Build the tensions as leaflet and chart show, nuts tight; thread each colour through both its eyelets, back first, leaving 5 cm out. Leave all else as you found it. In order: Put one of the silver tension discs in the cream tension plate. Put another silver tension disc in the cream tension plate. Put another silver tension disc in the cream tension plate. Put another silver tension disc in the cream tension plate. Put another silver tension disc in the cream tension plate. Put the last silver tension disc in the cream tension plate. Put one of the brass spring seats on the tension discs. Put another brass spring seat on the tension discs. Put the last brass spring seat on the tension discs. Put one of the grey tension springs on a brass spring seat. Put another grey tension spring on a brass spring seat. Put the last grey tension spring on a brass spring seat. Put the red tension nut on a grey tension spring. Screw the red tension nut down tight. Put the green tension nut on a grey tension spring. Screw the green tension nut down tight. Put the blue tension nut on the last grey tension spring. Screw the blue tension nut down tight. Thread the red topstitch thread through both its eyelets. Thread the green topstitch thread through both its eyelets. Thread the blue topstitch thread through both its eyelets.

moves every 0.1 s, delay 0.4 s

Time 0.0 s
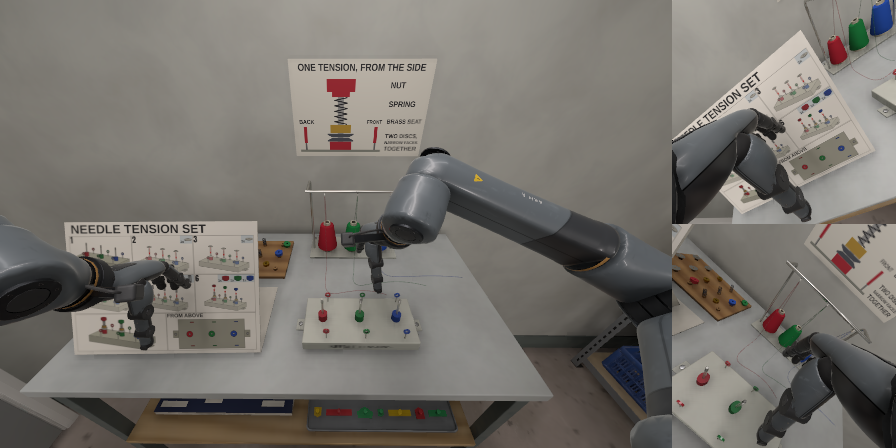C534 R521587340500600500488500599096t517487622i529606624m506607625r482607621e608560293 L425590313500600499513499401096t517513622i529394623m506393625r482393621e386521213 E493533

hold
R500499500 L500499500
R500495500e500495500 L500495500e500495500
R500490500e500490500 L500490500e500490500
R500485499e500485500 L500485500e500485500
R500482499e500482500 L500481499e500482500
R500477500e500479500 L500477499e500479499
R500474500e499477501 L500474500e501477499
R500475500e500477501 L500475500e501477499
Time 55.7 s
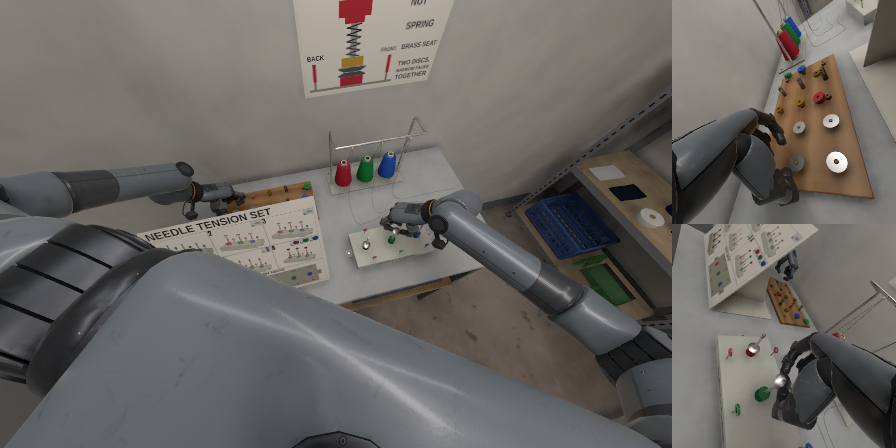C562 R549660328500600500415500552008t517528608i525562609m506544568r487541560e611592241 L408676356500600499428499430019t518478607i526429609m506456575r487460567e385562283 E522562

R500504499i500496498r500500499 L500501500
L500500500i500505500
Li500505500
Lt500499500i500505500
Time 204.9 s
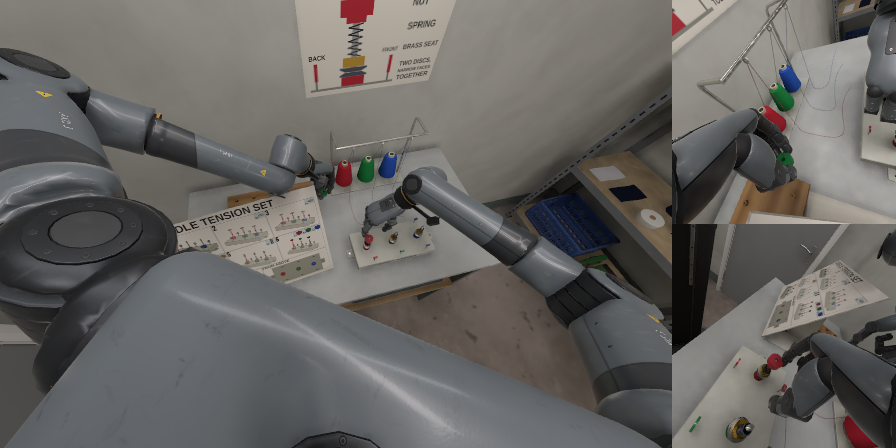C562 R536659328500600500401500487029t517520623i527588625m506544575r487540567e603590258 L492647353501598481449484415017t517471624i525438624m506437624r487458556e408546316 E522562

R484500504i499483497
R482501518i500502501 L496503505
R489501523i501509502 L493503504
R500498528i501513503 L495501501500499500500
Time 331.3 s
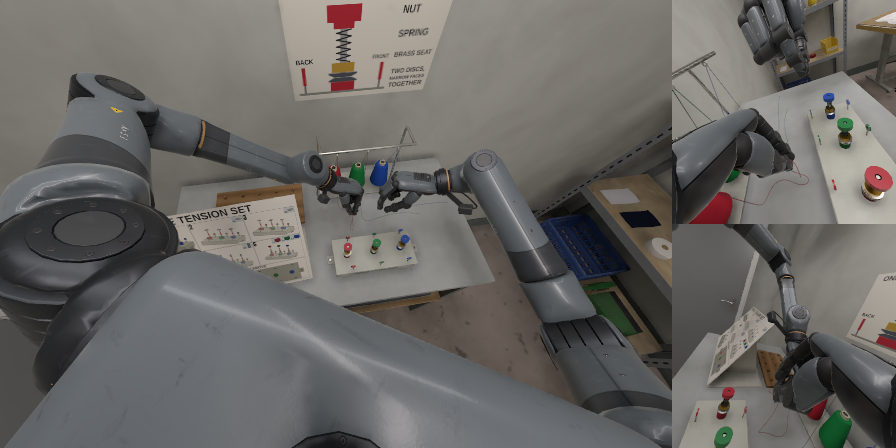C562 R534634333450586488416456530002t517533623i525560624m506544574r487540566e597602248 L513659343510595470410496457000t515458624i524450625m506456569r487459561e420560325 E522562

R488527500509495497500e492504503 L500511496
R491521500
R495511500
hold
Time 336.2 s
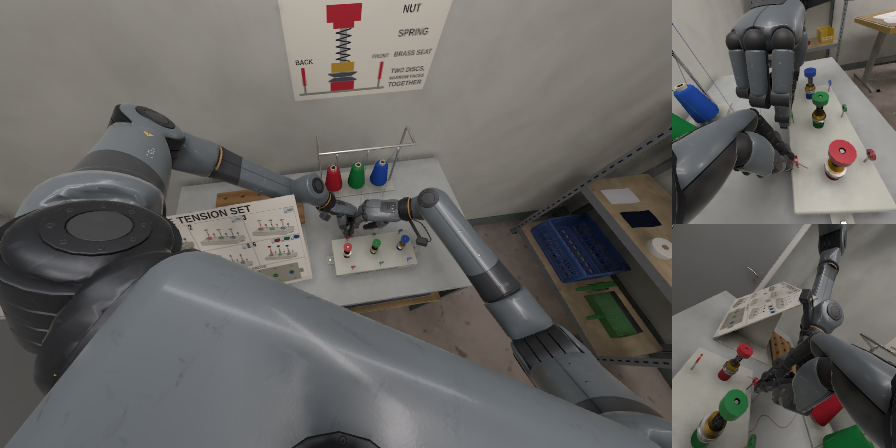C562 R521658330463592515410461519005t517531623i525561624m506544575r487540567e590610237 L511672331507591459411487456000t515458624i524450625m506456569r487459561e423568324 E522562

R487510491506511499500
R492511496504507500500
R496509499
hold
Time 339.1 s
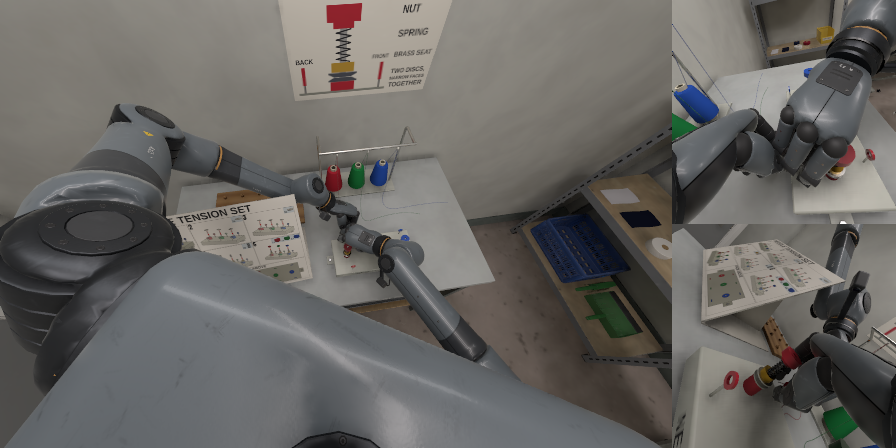C562 R512672325474589538418459541000t517535623i524558625m506544575r487540567e580618220 L511672331507591460411487456000t515458624i524450625m506456569r487459561e423568324 E522562

Rt500500499i500498500
Rt500503499i499496499m500500498r500500498
Rt501504499i500496498m500500497r500500497
hold
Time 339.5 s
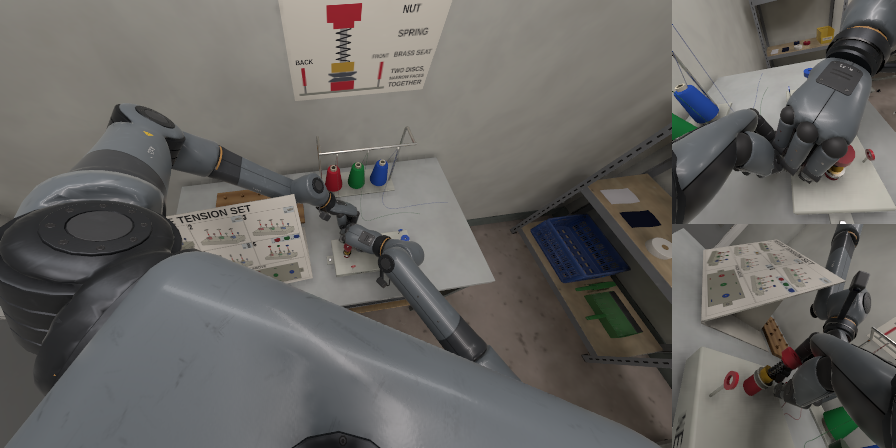C562 R512672325474589538418459541000t517540623i524553625m506544575r487540567e580618220 L511672331507591460411487456000t515458624i524450625m506456569r487459561e423568324 E522562

Rm500500497r500500497
Rt500503499m500500497
Rr500501498
R499500501
Rm500500499r500501499
R500500500500499500500
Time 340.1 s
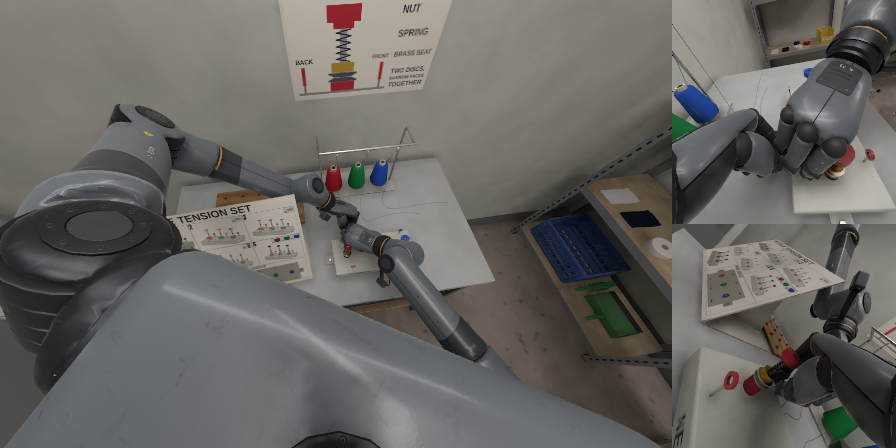C562 R512672325474589538418459541000t517542623i524551624m506544570r487540563e580618220 L511672331507591460411487456000t515458624i524450625m506456569r487459561e423568324 E522562

hold
hold
hold
Lt502495498i500505498
Lt501501499i500499500m500500502r500501502
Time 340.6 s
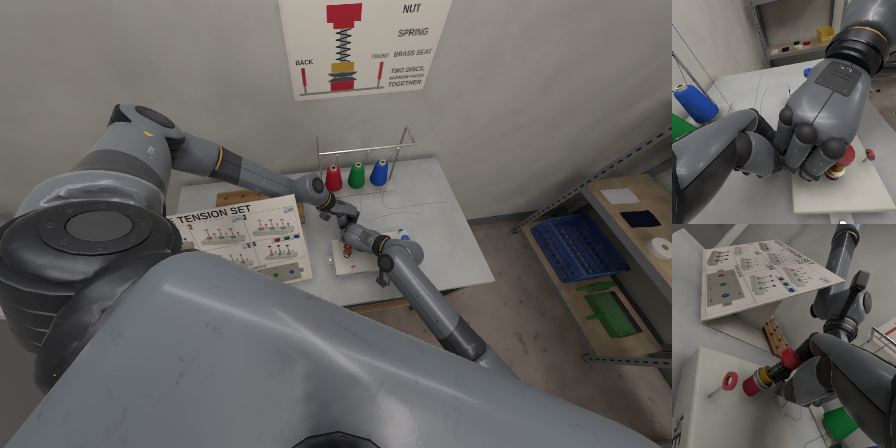C562 R512672325474589538418459540000t516542623i524551624m506544569r487541562e580618221 L511672331507591460411487456000t515458624i524450625m506456569r487459561e423568324 E522562

Lt502507499i501490501m500500505r500501505
Lt501508499i501487501m500500506
Lt501508500i501486501m500500504r500500504
Lt500505500i500495499
Lt500502500
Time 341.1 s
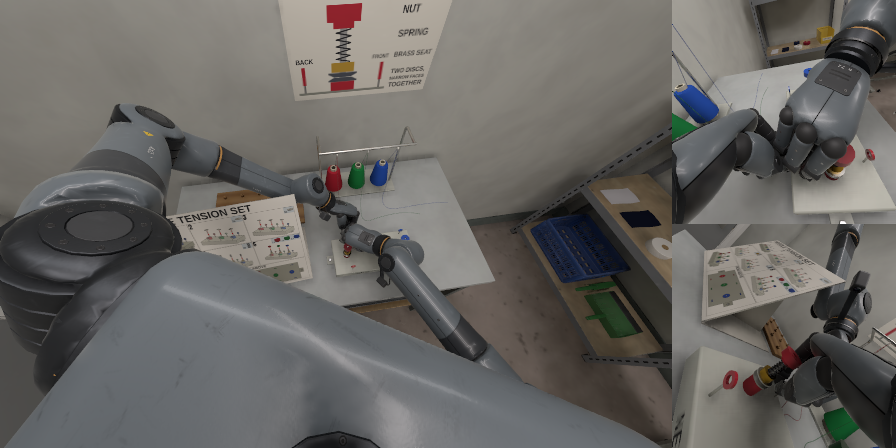C562 R512672325474589538418459540000t516542623i524551624m506544569r487541561e580618221 L511672331507591460411487456000t515460624i524451624m506456570r487459562e423568324 E522562

hold
R501496500 Li500501500
R503489499
R505485499498501501500 L500496503
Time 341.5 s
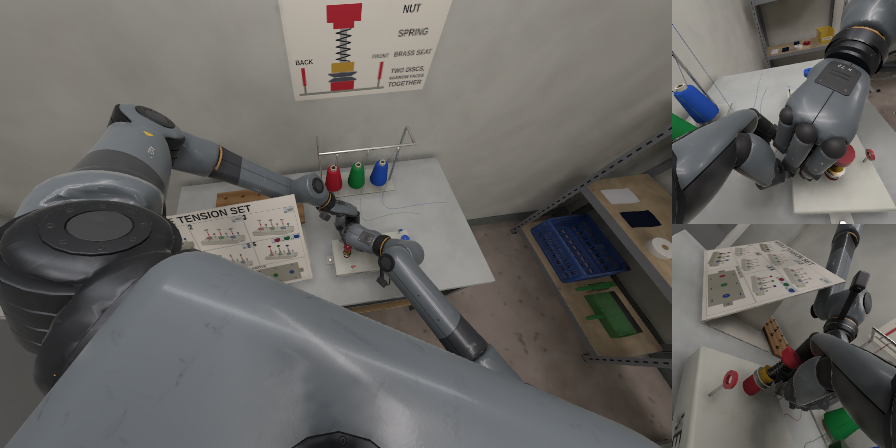C562 R512672325474589538418459540000t516542623i524551624m506544569r487541561e580618221 L511672331507591460411487456004t517468624i525438625m506456575r487459567e423568324 E522562

R507485499495501504500 L499488509
R508484499491501507500 L497481513500498499500
R509484499488502510500 L495476515499495499500
R510485499487503511500 L492469512499492498500t500503500i500496500
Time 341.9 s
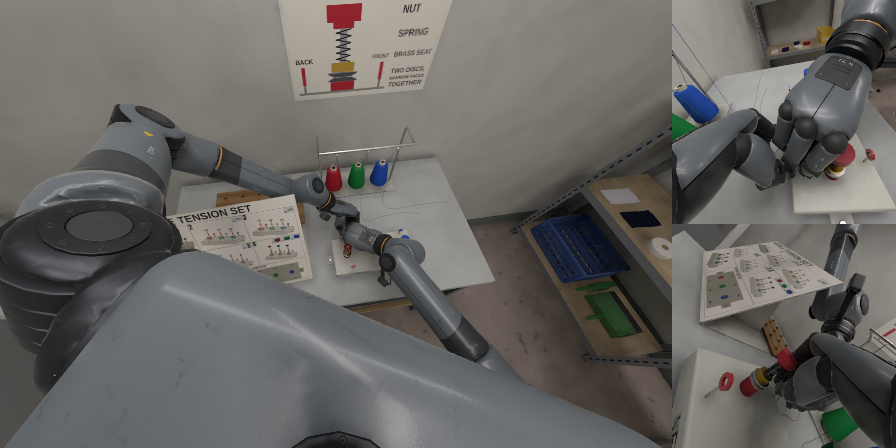C562 R513669325474589538418459540000t516542623i524551624m506544569r487541561e581617220 L511672331507591459411487456003t517468623i525440625m506456575r487459567e423568324 E522562

R510485498486502511500 L489459507500491497500
R510486497486502511500 L488452499501493495500
R509488496486502511500 L490450493502495494500i500499500
R508490495486502511500e502499501 L494451489503495492500
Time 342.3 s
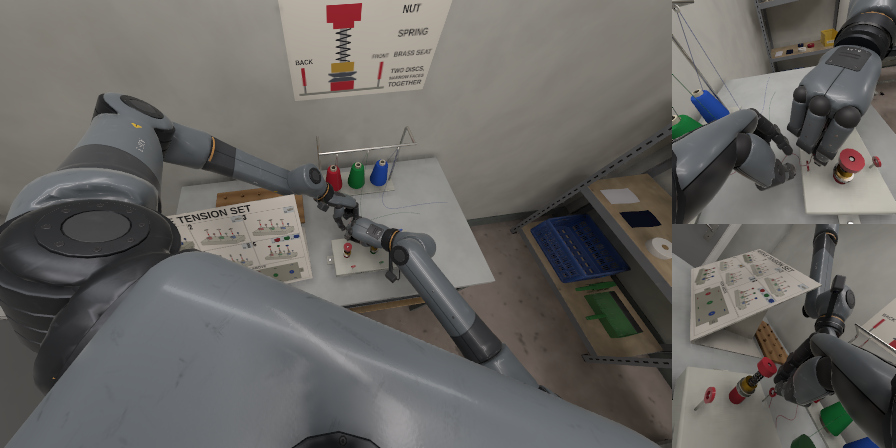C562 R516662324464590526424456549000t516542623i524551624m506544569r487541561e585616221 L510663337510591460413488452003t517468623i525440625m506456575r487459567e418560323 E522562

R508492496486502511500 L500452486503494490500
R507493495485502511500 L506459484501492489500
R506494495485502510500 L512469483499490488500
R506496494486503510500 L515481484498487489500
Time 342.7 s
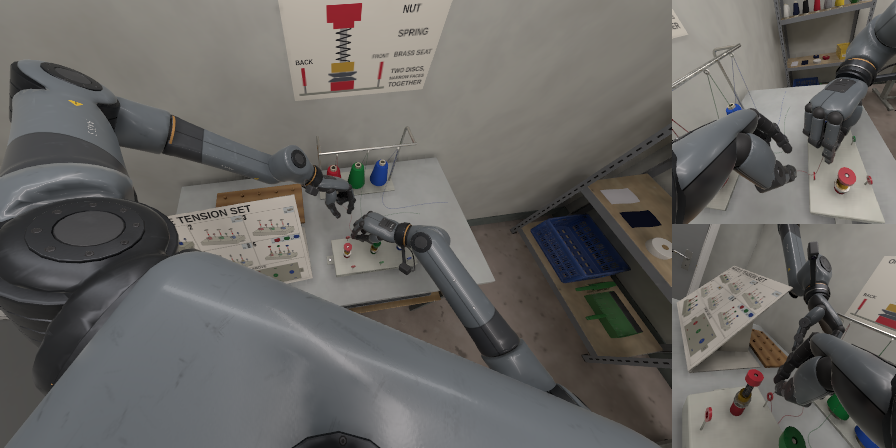C562 R520656322450586509434455560000t516542623i524551624m506544569r487541561e588614222 L506643336521591464418496443008t516471623i525436625m506456575r487459567e406547316 E522562

R505497493486503510500 L515492486496485491500
R504497491485502510500 L515500487494485492500
R504497490485502510500 L514505488494485493500
R504498488486503510500 L513508490493485494500
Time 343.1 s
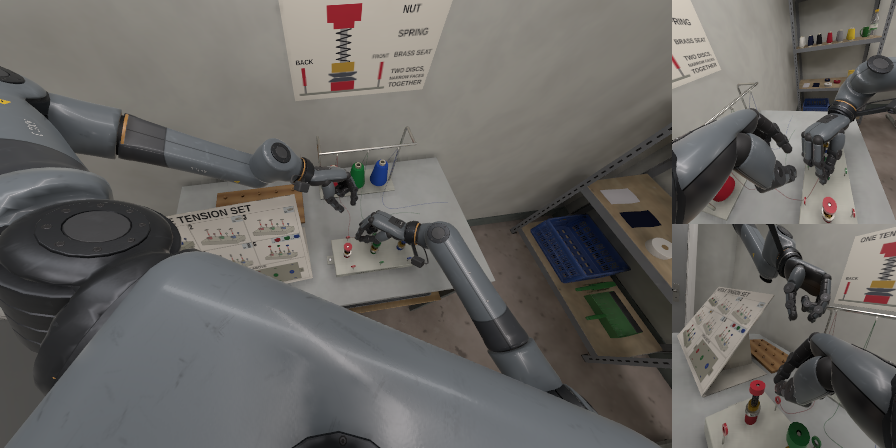C562 R522653319437577493443460572000t516542623i524551624m506544569r487541561e589614222 L510627330540586469427510432008t516471623i525436625m506456575r487459567e398546308 E522562

R504498486486503510500 L512510490493484495500e505520504
R504498484485502510500 L512511490493484496500
R505497483485502511500 L511512490493485496500
R506497481486503511500 L509512492493486497500
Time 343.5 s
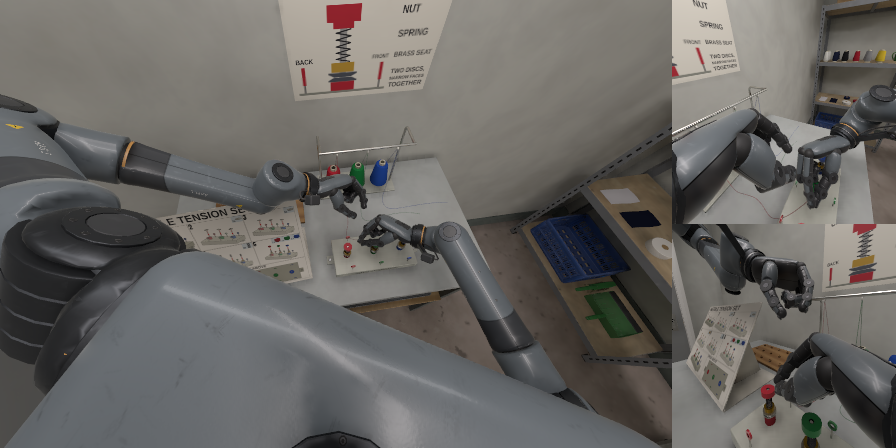C562 R523651315425564480452469582000t516542623i524551624m506544569r487541561e589614220 L516627325555579474446510417008t516471623i525436625m506456575r487459567e397555306 E522562

R505497479486503510500 L507509494494489498500
R505496480487503509500 L505506495496493498500
R504497482489503508500 L502502498499497499500
R503498488493502506500
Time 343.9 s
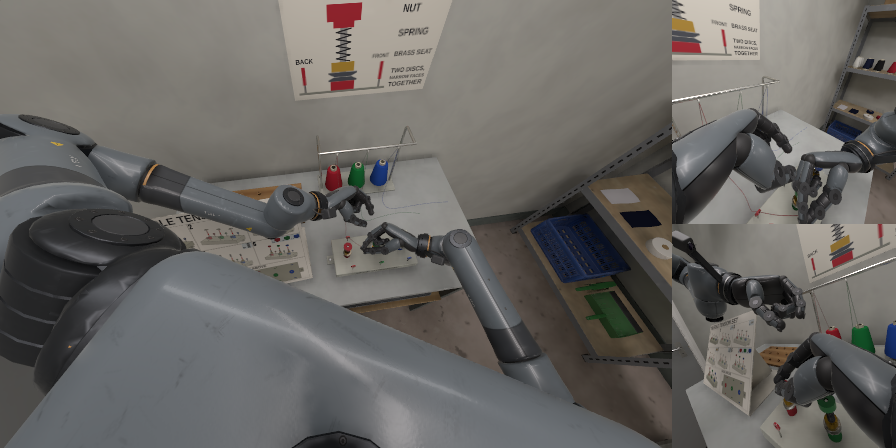C562 R525649307416546472459480589000t516542623i524551624m506544569r487541561e589614214 L521631321566572479467503406008t516471623i525436625m506456575r487459567e400565307 E522562

hold
hold
hold
hold
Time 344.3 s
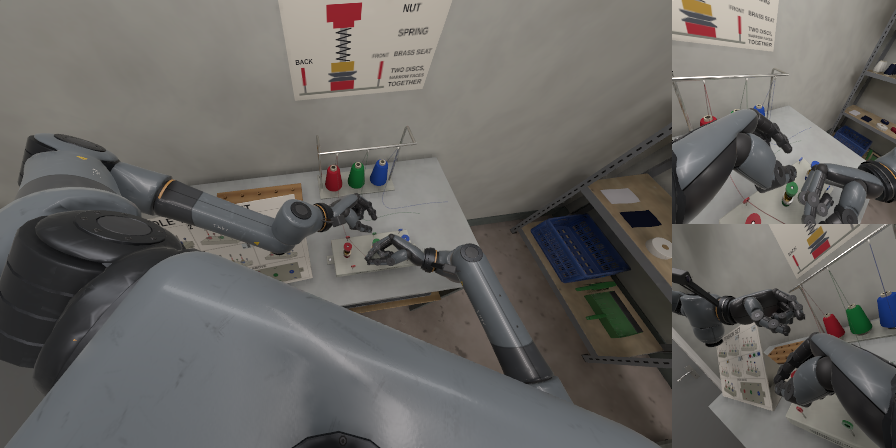C562 R527647299409529469466492594000t516542623i524551624m506544569r487541561e590613207 L523633320569570482476499403008t516471623i525436625m506456575r487459567e401568308 E522562

R500500499
hold
hold
hold
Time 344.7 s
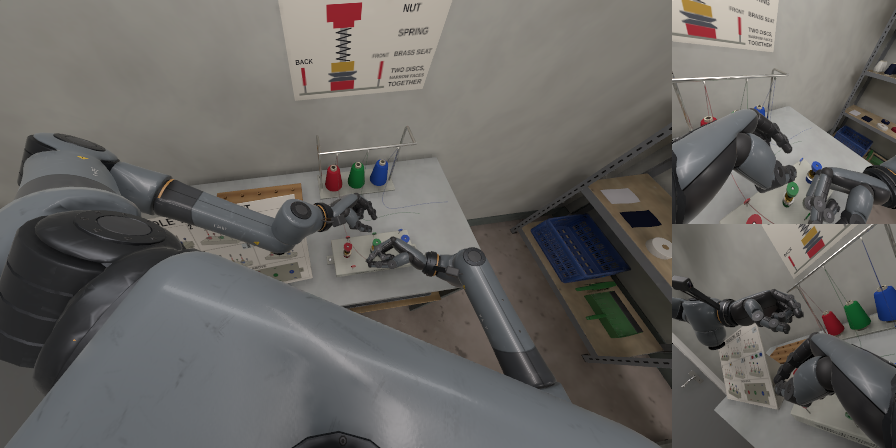C562 R527647298409528469466492594000t516542623i524551624m506544569r487541561e590613206 L523633320569570482476499403008t516471623i525436625m506456575r487459567e401568307 E522562

hold
hold
hold
hold
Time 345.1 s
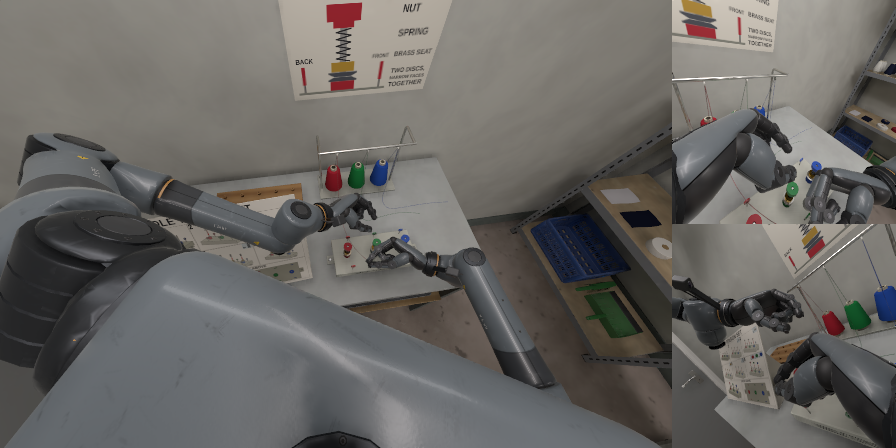C562 R527647298409528469466492594000t516542623i524551624m506544569r487541561e590613207 L523633320569570482476499403008t516471623i525436625m506456575r487459567e401568308 E522562

hold
hold
L493508490503503500500
L485515479506505499500e485512476
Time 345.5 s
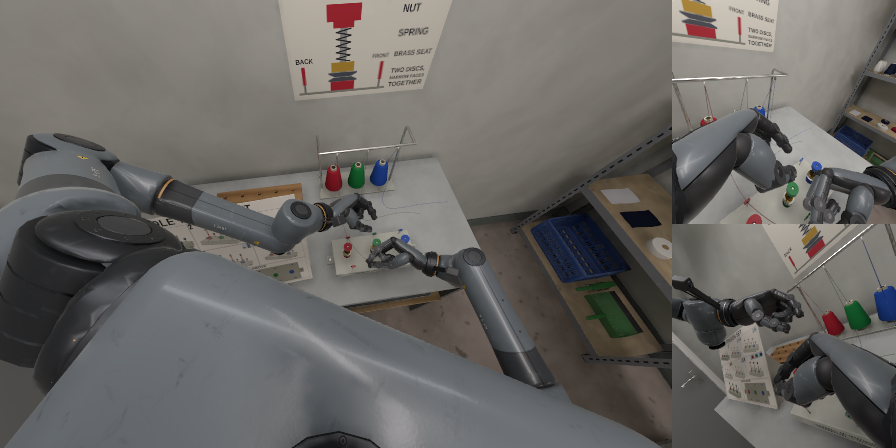C562 R527647298409528469466492594000t516542623i524551624m506544569r487541561e590613207 L523633320569570482476499403008t516471623i525436625m506456575r487459567e401568308 E522562

L479521470508507498500e478519461
L476524465509509497500e477520452
L478522470507508498500e481514457
L484516479505505499500e488508469
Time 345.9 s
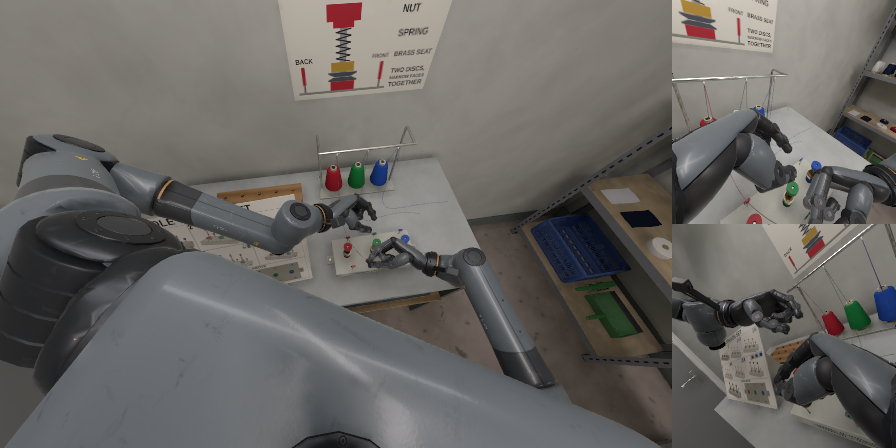C562 R527647298409528469466492594000t516542623i524551624m506544569r487541561e589613206 L521635317568571482473502404008t516471623i525436625m506456575r487459567e398570303 E522562

L493509490503503499500e494504483
hold
hold
L500500500
